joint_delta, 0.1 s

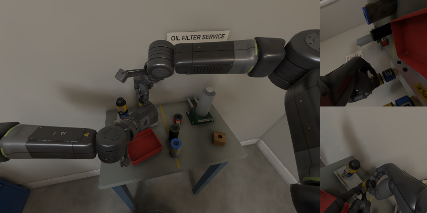R joints 117 30 -103 103 74 -63 62, 536 -45 961, 0 0 -100, 95 31 0, 18, tips 14 30 124, 23 63 125, 5 63 125, -10 43 56, -22 42 51. L joints 92 27 -103 124 -1 -59 14, 505 -45 929, 95 1 -31, -1 100 0, 6, tips 16 -30 125, 19 -55 124, 7 -45 63, -10 -43 56, -22 -42 51. Torso joints 215. Base. Head -12 38. Camera 137 -18 1304, 69 -17 -70, -21 -98 3

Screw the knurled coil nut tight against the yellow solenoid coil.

R501499500500499498506485t513534484i498483494m500484492r500500500l501500500 L496477505496511458503494t502471489i501517492m500500499r500500500l500500500 B500500500
